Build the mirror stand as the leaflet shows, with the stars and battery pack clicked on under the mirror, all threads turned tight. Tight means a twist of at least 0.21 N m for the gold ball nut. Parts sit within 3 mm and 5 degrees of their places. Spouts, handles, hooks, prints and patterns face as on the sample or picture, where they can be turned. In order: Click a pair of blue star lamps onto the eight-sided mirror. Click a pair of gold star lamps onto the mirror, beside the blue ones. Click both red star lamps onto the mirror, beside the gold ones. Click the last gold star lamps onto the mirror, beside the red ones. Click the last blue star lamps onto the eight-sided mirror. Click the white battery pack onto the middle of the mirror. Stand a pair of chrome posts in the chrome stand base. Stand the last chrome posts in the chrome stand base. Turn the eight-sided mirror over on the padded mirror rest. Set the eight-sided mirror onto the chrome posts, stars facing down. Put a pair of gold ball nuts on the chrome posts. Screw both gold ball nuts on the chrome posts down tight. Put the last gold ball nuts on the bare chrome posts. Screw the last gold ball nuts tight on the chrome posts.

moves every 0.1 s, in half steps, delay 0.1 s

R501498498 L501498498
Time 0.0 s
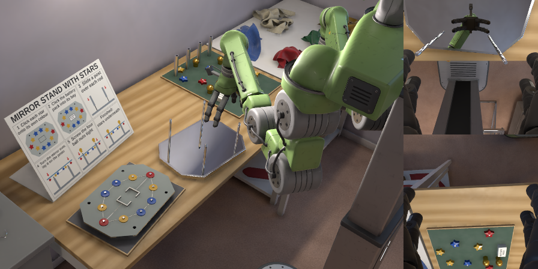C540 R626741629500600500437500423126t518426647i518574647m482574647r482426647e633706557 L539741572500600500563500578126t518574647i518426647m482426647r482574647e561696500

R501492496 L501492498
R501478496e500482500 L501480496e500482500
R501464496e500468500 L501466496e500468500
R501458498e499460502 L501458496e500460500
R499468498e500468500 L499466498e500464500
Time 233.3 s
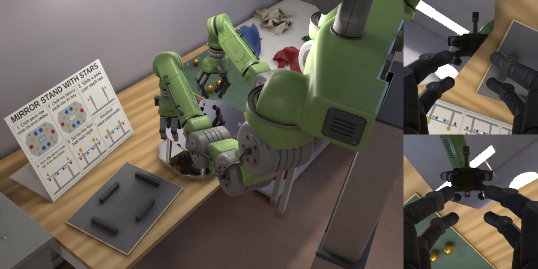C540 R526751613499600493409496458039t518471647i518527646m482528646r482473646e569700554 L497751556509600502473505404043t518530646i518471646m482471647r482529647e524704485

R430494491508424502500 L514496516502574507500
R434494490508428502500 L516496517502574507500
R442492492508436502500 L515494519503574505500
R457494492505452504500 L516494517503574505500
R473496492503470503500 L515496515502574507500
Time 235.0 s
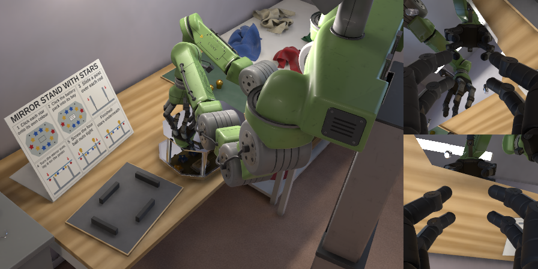C540 R508750611500600500455500411041t518471647i518529646m482529647r482471647e560696555 L504750565500600500401500490042t518529646i518471646m482471647r482529647e529697492

hold
hold
hold
B500499500
B500495500
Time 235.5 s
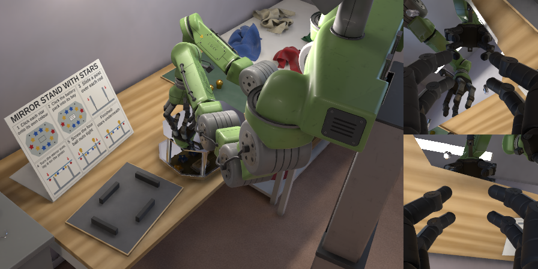C540 R508750611500600500455500411041t518471647i518529646m482529647r482471647e560696554 L504750565500600500401500489042t518529646i518471646m482471647r482529647e529697492

R502498499 B501489501
B501483502
B502477503
B502471503
B503466503
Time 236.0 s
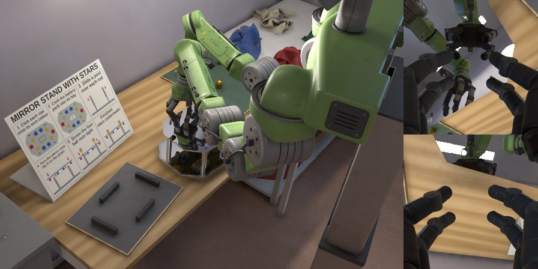C540 R510750619500600500456500410041t518471647i518529646m482529647r482471647e563696564 L507750573500600500401500489042t518529646i518471646m482471647r482529647e532697501

B503462504
B503458505
B503454505
B504450505
B505447506
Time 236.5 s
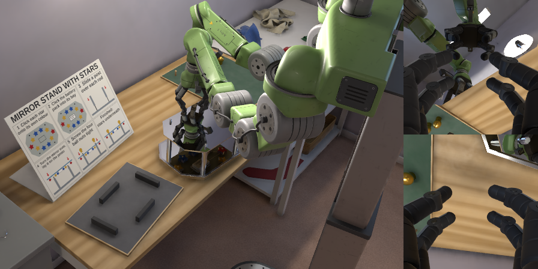C540 R516750637500600500457500410041t518471647i518529646m482529647r482471647e569696580 L513750591500600500401500487042t518529646i518471646m482471647r482529647e539697517

B505444506
B505442506
B505440506
B505439507
B505439507
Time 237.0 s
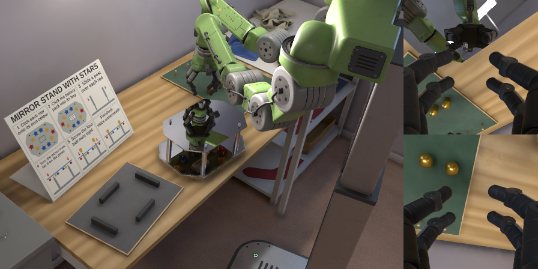C540 R523750665500600500459500409041t518471647i518529646m482529647r482471647e577696608 L521750618500600500401500485042t518529646i518471646m482471647r482529647e549697544

B505439507
B504440506
B504441506
B505442506
B505444506
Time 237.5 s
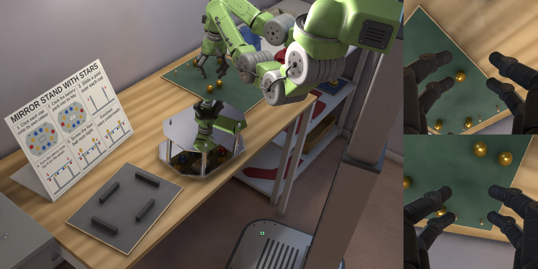C540 R531750693500600500461500408041t518471647i518529646m482529647r482471647e586696637 L530750646500600500402500482042t518529646i518471646m482471647r482529647e559697573

B504447506
B504451506
B504455505
B503458504
B503463504
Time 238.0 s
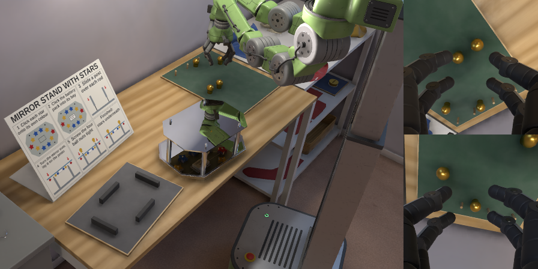C540 R536750717500600500463500407041t518471647i518529646m482529647r482471647e593696663 L536750670500600500402500481042t518529646i518471646m482471647r482529647e567697598

B503468504
B502473503
B501478502
B501484502
B501490501
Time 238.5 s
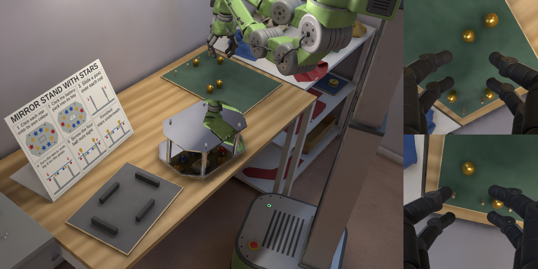C540 R539750730500600499464500407041t518471647i518529646m482529647r482471647e596696678 L540750684500600500402500479042t518529646i518471646m482471647r482529647e572697613

hold
hold
hold
hold
hold
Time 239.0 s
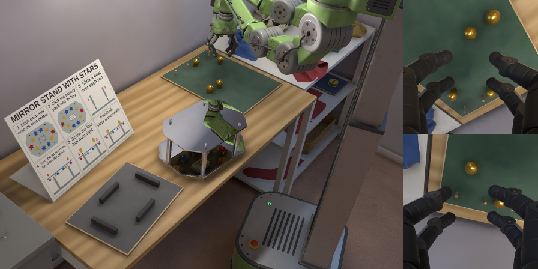C540 R539750731500600500464500407041t518471647i518529646m482529647r482471647e597696681 L540750685500600500402500479042t518529646i518471646m482471647r482529647e572697615

hold
R502498499
R501496496e498502501 L501496496e498502501
Re497506503 Le497508503
Re495512505 Le496514505
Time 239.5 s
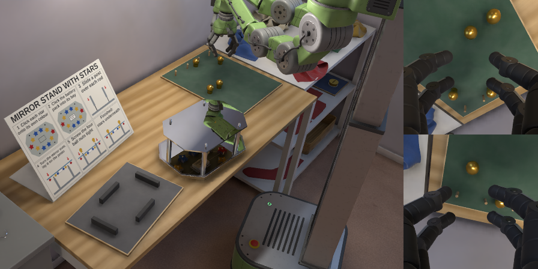C540 R539750732500600500464500407041t518471647i518529646m482529647r482471647e597696681 L540750685500600500402500479042t518529646i518471646m482471647r482529647e572697615

Re495514505 Le496514505
Re495512505 Le496510505
Re495506505 Le496506505
Re495504503 Le496502505
hold
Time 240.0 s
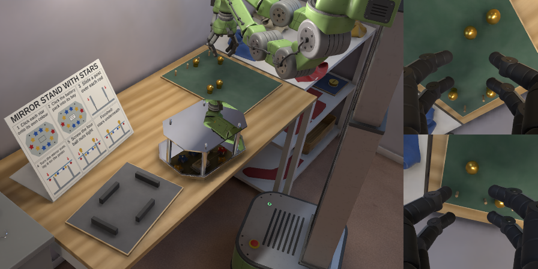C540 R539750732500600500464500407041t518471647i518529646m482529647r482471647e597699681 L540750685500600500402500479042t518529646i518471646m482471647r482529647e572701616

Re495500503 Le497500503
Re497502503 Le497500503
hold
hold
hold
Re497500503 Le497500503
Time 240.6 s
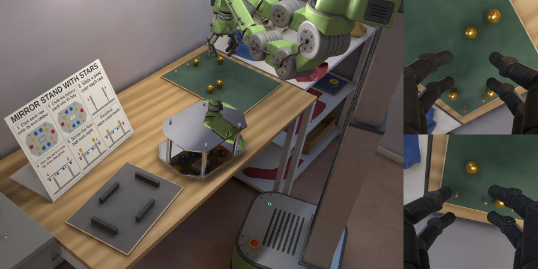C540 R539750731500600500464500407041t518471647i518529646m482529647r482471647e596700681 L540750685500600500402500479042t518529646i518471646m482471647r482529647e572701616

hold
Re497500503 Le497500503
hold
hold
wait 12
R501516496 L501516496
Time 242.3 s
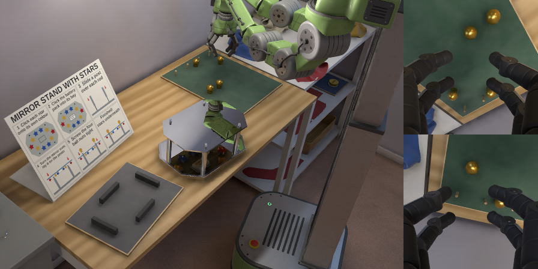C540 R539750731500600500464500407041t518471647i518529646m482529647r482471647e596700681 L540750685500600500402500479042t518529646i518471646m482471647r482529647e572702616

R501536496 L501538496
R503566497 L503566497
R503584497 L503584497
R502576494 L504576495
R502550494 L501550496
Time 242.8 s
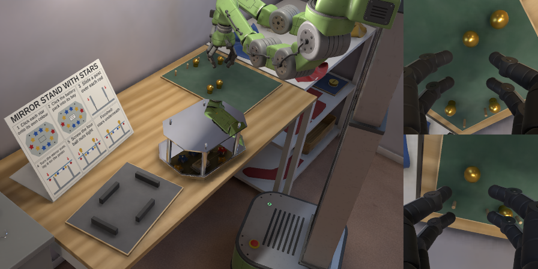C540 R539765731501600499464500407041t518471647i518529646m482529647r482471647e597707681 L540765685500600499402500479042t518529646i518471646m482471647r482529647e572707615

R501522496 L501522496
hold
hold
hold
R501514496 L502514499
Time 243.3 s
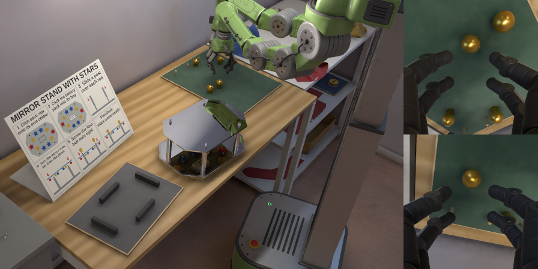C540 R539770731500600500464500407041t518471647i518529646m482529647r482471647e598710680 L540770684500600500402500479042t518529646i518471646m482471647r482529647e573710614

R501532496502500501500 L503532497
R502544494 L504546495
R502550494501500502500 L504548495
R501544496 L504544495502500501500
R501532498 L501532496
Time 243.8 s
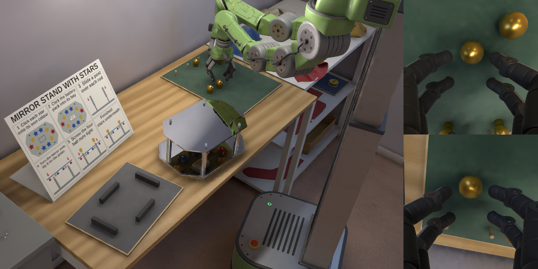C540 R539781730499600500464500407041t518471647i518529646m482529647r482471647e598715679 L541781684500600500402500479042t518529646i518471646m482471647r482529647e573712614

R501516498 L501516498
R501504496500500500500
hold
Rt500503500i500498500m500497500r500503500 Lt500498500i500503500m500503500r500497500
Rt500509500i500492500m500492500r500508500 Lt500492500i500508500m500508500r500492500
R502498499t500513500i500489500m500488500r500512500 L501500496t500489500i500512500m500512500r500488500
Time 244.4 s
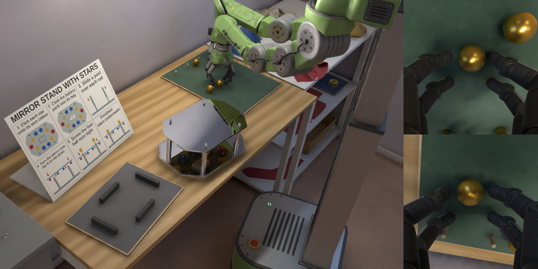C540 R539783730499600500464500407041t518471647i518528646m482529647r482472647e598716679 L541783684500600500402500479041t518528646i518471646m482471647r482529647e573712614

Rt500503500i500498500m500498500r500502500 Lt500499500i500502500m500502500r500498500
Rt500504498i500494498m500494498r500506498 Lt500496499i500507498m500507498r500493498
Rt500507496i500488495m500490496r500510496 Lt500492497i500513496m500511496r500489496
Rt500511495i500483494m500485494r500515494 Lt500487496i500518494m500517494r500483494
Rt500510496i500485495r500511496
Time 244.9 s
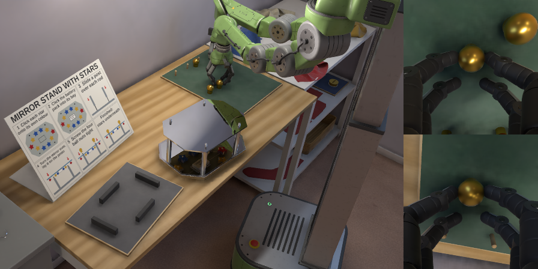C540 R539784730499600500464500407026t518480646i518522646m482515644r482485644e598716679 L540784684500600500402500479026t518521646i518479646m482485644r482514644e573712614

Rt500511497i500484496m500492498r500508498 Lt500487496i500517494
Ri500484495m500497500r500503500 Lm500503499r500497499
hold
R501494496 L501494498
R501480496 L501482498
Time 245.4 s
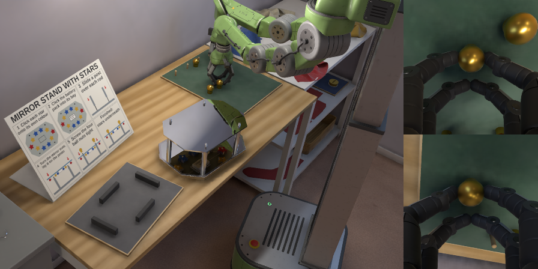C540 R539784730499600500464500407025t518480646i518521646m482507642r482493642e598716679 L540784684500600500402500479025t518521646i518480646m482493642r482507642e573712614

R500462494500498500500 L500466494
R497444472500490500500 L493446479500494500500
R496432447500480500500 L484434462500486500500
R491442414500468500500 L469440433500474500500
R486458388501456498500 L456456406500464500500
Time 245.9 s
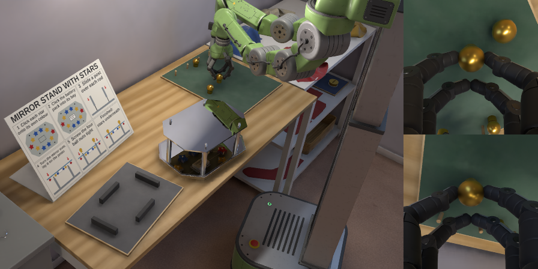C540 R539773725499600500471500404025t518480646i518521646m482507642r482493642e600714676 L539773681500600501403500475025t518521646i518480646m482493642r482507642e573714610

R483468377501452498500 L448468396499460498500
R483470377499450498500 L446470395498458499500
R483472377498450499500e513482454 L446472395498458499500e492510471
R485472377498450499500 L448472396498458499500
R485472377498452499500 L448472396498458499500
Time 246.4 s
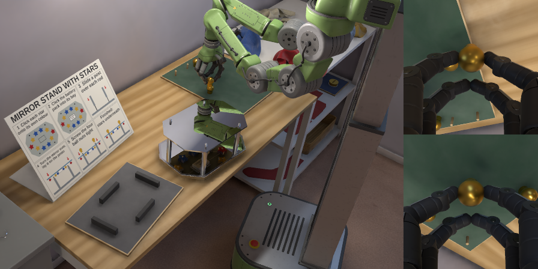C540 R534764694499600501514501401025t518480646i518521646m482507642r482493642e604712662 L526764655500600501418500442025t518521646i518480646m482493642r482507642e571720595

R485472375498452499500 L447472394498458499500
R484470375500450500500 L446470395498458499500
R483470377500450500500 L446472395498458499500
R485470377499452498500 L446472395498458499500
R484470379498452499500 L446470395498458499500
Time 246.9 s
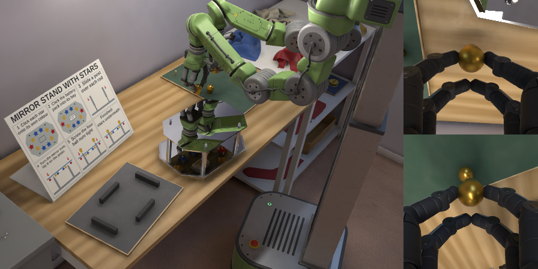C540 R530756662499600501556501417025t518480646i518521646m482507642r482493642e606709651 L512756628500600501446501416025t518521646i518480646m482493642r482507642e568720581

R484472379498452499500 L448470396498458499500
R484472379498450499500 L448470396498458501500
R486470380498452499500 L450470397498458501500
R486470380498452499500 L450470397498460499500
R485470384498454499500 L453472401498462499500
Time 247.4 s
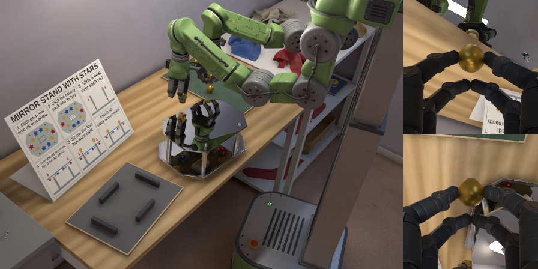C540 R525749629500600501587500450025t518480646i518521646m482507642r482493642e600703642 L498748600500600501482501402025t518521646i518480646m482493642r482507642e564714571

R487472392498456501500 L456474413498464499500
R492480419498466501500 L469480435498472501500
R495486451499480502500 L480484461498482501500
R500492479499490502500 L494492484
hold
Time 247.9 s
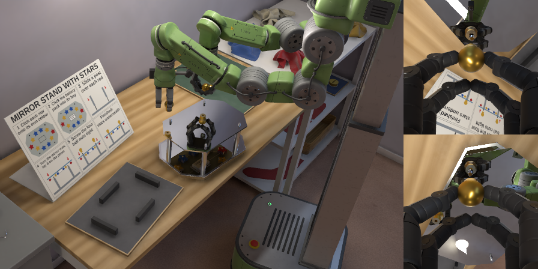C540 R522743604500600501598500482025t518480646i518521646m482507642r482493642e593697631 L487743580500600500510500401025t518521646i518480646m482493642r482507642e558708565

R503498503498500499500
hold
hold
R502500501
hold
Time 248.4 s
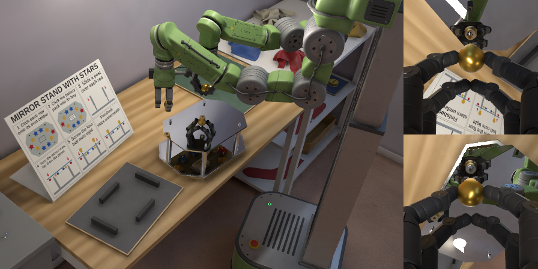C540 R522743604500600500599500484025t518480646i518521646m482507642r482493642e592697631 L487743579500600500511500401025t518521646i518480646m482493642r482507642e558708565

hold
L503496505
hold
hold
hold
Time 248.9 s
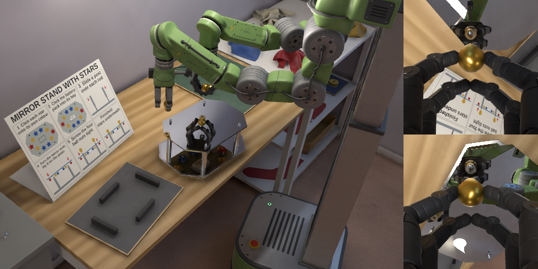C540 R522743604500600500599500484025t518480646i518521646m482507642r482493642e592697631 L487743580500600500511500401025t518521646i518480646m482493642r482507642e557708565

R504498501498500501500 L503498503501506502500
R502500501493500502500 L505498505501514504500
L505496505499518504500
R504498501e498504501 L505496505499516502500e506490502
Re498500499 L505496505499510502500e502492501
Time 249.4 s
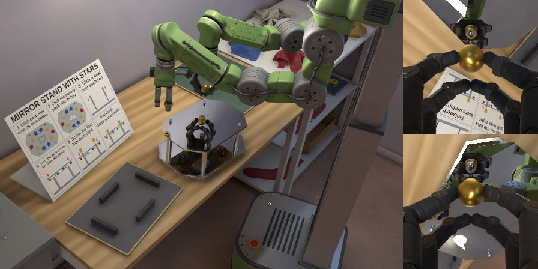C540 R522743604499600497599500484025t518480646i518521646m482507642r482493642e593698632 L487743580498600500502500400025t518521646i518480646m482493642r482507642e558709565

hold
L502498501
hold
hold
hold
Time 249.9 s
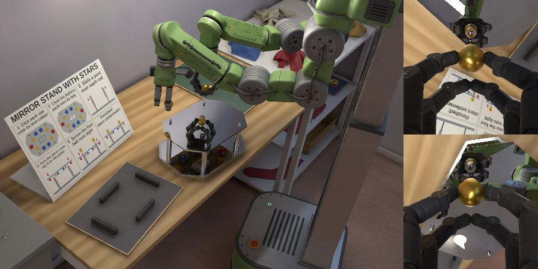C540 R522743603499600497599500484025t518480646i518521646m482507642r482493642e593698632 L487743581497600500498500400025t518521646i518480646m482493642r482507642e559708565

R503498503
R503500505
hold
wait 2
R504508507 L508510500i500516495
R505518512 L514522502498500499500
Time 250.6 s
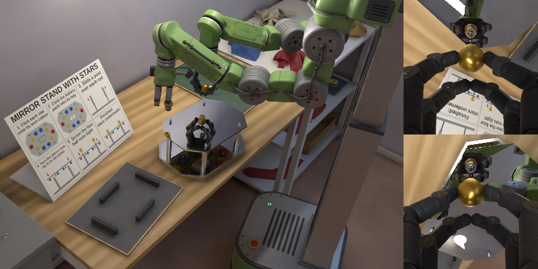C540 R522743604499600497599500484025t518480646i518521646m482507642r482493642e593698632 L487742581497600500498500400025t518521646i518480646m482493642r482507642e559708565

R506528514 L516530502496500501500
R504532514 L514532502496500501500
R504528509 L510530501
R503524505 L506524502
R502516501 L502518501
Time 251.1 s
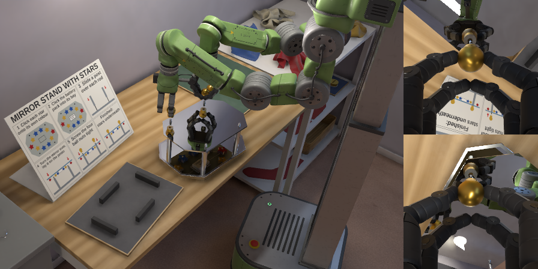C540 R523750607499600497599500484025t518480646i518521646m482507642r482493642e595703634 L490750581497600498498497400025t518520646i518479646m482493642r482507642e562714565

R502512501 L502512501
R504508501 L502506499
R504504501 L504504501
R504502501
hold
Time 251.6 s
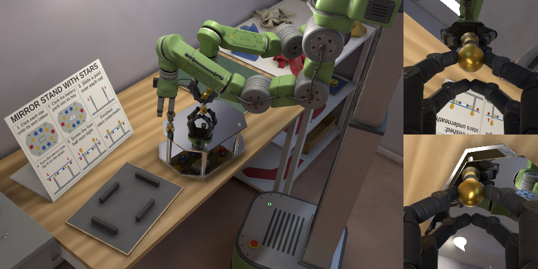C540 R523754607499600497599500484025t518480646i518521646m482507642r482493642e595705634 L490754581497600498498497400025t518520646i518479646m482493642r482507642e563716565

hold
hold
L502500501
R501500502500508500500 L504504501500508500500
R495502505501542498500 L504502507498546499500
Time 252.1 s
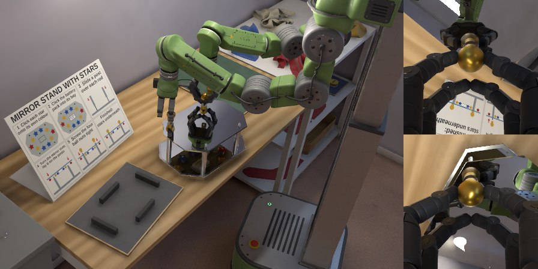C540 R523754607499600497599500483025t518480646i518521646m482507642r482493642e595705634 L490755581497600498497497400025t518520646i518479646m482493642r482507642e563717565

R490500506499580498500 L508500515497586497500
R489498509499598498500 L512500518497606497500
R490498512501600498500 L514500516497610497500
R494498513501600498500 L517500513497612497500
R496498515499602498500 L518500511497612497500
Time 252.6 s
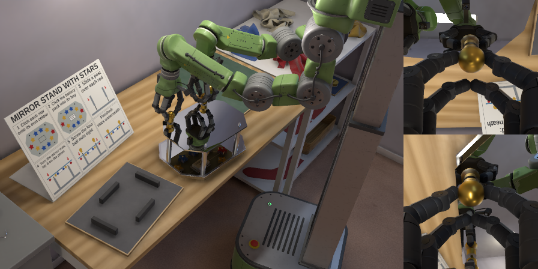C540 R520755608500600497567498426025t518480646i518521646m482507642r482493642e592708634 L491755584497600497432496427025t518521647i518480646m482493642r482507642e564714565

R498498516499602498500 L521500508497610497500
R499498516499600498500 L522500504497610497500
R504498516499600498500 L521500500497610497500
R506498516499602498500 L521500498497610497500
R508498515499602498500 L519500493497610497500
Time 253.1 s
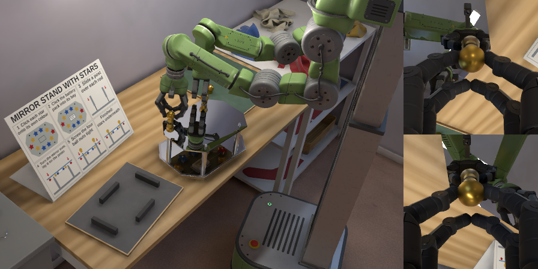C540 R519755613499600497471497404025t518480646i518521646m482507642r482493642e591713635 L496755585497600497405498530025t518521647i518480646m482493642r482507642e570709565

R511498513499600498500e505510505 L517500490497610497500e507494496
R513498512499600498500 L514498487497610497500e514490494
R514498508499602496500 L512498487497612497500e512490493
R517498507499602496500e506512502 L508498486497612497500e508496494
R517498505499602498500e510506503 L504498485497610497500e504502495
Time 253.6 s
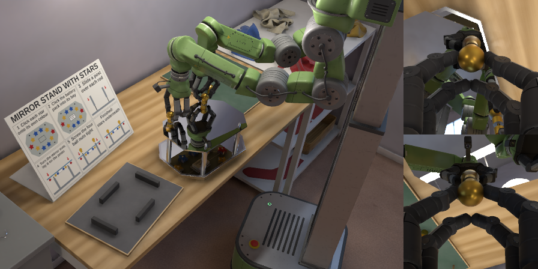C540 R521755616499600497409498458025t518480647i518521646m482507642r482493642e593716636 L499755582497600497466502594025t518520646i518480647m482493642r482507642e574707563

R516498501499600498500e512506501 L501498484497610497500e499496496
R517498499501594498500t500509497i500488496e508508500 L500498485497604497500t500491497i500513496m500502500r500498500e497496497
R513498499501566498500t500503499i500496499m500499500r500501500e504508499 L500498492497570497500t500497499i500504499m500501500r500499500e496498499
R506498500500532500500t500499500i500501500m500501500r500499500e502504501 L501498496498534499500t500501500i500500499m500499500r500501500
R504498501500512500500t500499500i500502500m500502500r500498500 Lt500502500i500499500
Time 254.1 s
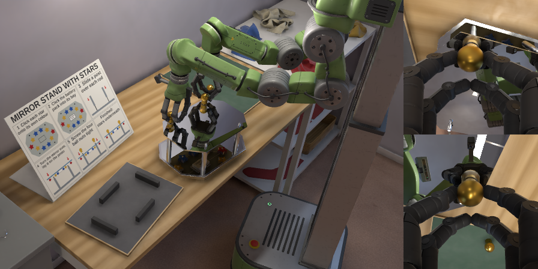C540 R525755616499600497408500539025t518479647i518521646m482507642r482493642e596718637 L498755578497600497553504585026t519520646i518478647m482493642r482507642e574707562

Rt500499500i500502500m500502500r500498500 Lt500502500i500499500m500498500r500502500
Rt500498500i500503500m500503500r500497500 L502498501500500500500t500503500i500498500m500497500r500503500
Rt500495499i500506500m500509501r500491501 Lt500506500i500495499m500491501r500509501
Rt500495499m500513503r500486503 Lt500504500m500487503r500514503
Rt500498499i500503500m500514503r500486503 Li500498500m500486504r500514504
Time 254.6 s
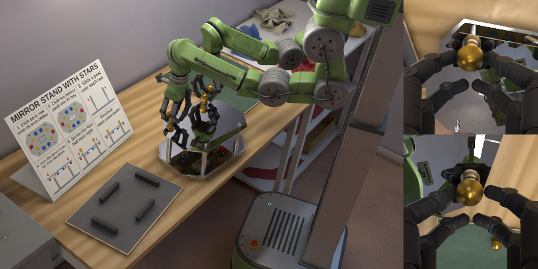C540 R525755616499600498410501544033t518475647i518525646m482511642r482489642e596719637 L498755578497600497558504582033t519524646i518475647m482489642r482511642e574706562

R502498501500492500500t500500501i500500501m500510503r500490503 L503498503500492500500m500489503r500511503
R496498501502452501500t500501501m500506502r500494502 L506498508502452499500
R489500503504410501500i500499500m500504501 L507498512507410496500
R485500502504392501500 L504498516505390497500m500498501r500502501
R484498499502388501500r500499500 L501498519502386501500
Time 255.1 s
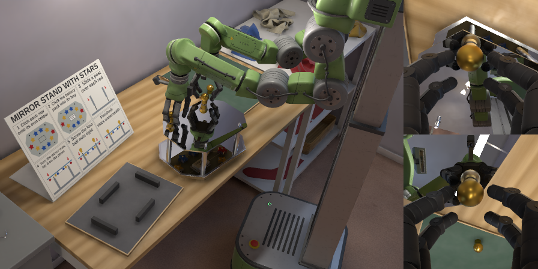C540 R524755616500600499401500511037t518473647i518527647m482525646r482474646e595717636 L499755579499600499527501596038t519526646i518473647m482475646r482525646e573708562

R485498494500386500500 L499498518500386500500
R488498492499386502500r500499500 L497498518500386500500
R491498489499386502500 L493498517500384500500
R493498488499386502500e491474493 L490498514499384502500
R496498484500388500500e495472495 L487498509499386502500
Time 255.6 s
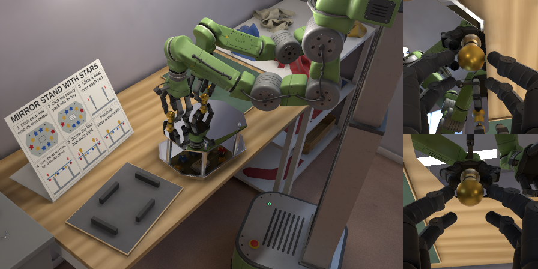C540 R520755614500600499441500419037t518473647i518527646m482527646r482473647e592711635 L498755584500600500429500570038t519526646i518473647m482473647r482527647e569713564

R501498484500388500500e498478493 L486496506500386500500e479508507
R505498483499386502500e500482492 L485496502502386501500e480500505
R507498483499386502500e504480495 L484496498499384502500
R510498486499388502500e501490496 L485498494500384500500e483500501
R514498487500388500500e502502499 L488498492500386500500e486494498
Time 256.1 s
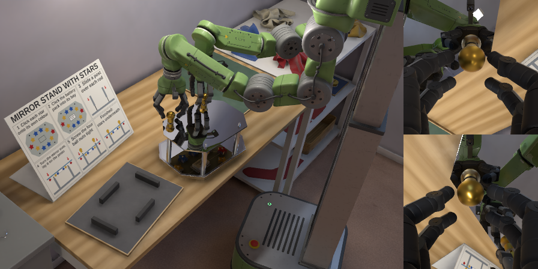C540 R519755610500600500541500409037t518473647i518527646m482527646r482473647e592705634 L493755585500600500404500472038t519526646i518473647m482473647r482527647e564715565

R517498490500386500500e501506496 L491498489499386502500e488498497
R519500493499386502500 L492498485499386502500e491502495
R519498497499386502500e510498503 L496498484500384500500e493500494
R521498500499386502500e506502502 L499496483500384500500e498498493
R520498504500388500500 L503498482500386500500
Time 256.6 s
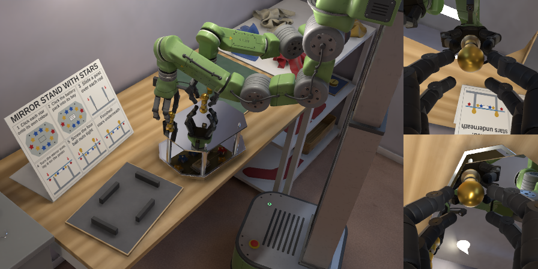C540 R523755607500600499600500501037t518473647i518527646m482527646r482473647e595705633 L490755581500600500489500401038t519526646i518473647m482473647r482527647e562715564

R519498507500388500500 L506498485499386502500
R516498511499386502500 L510498486499384502500
R515500513499386502500 L514496487500386500500
R512498516500386500500 L515496490500386500500
R510498517500386500500 L519498493500386500500
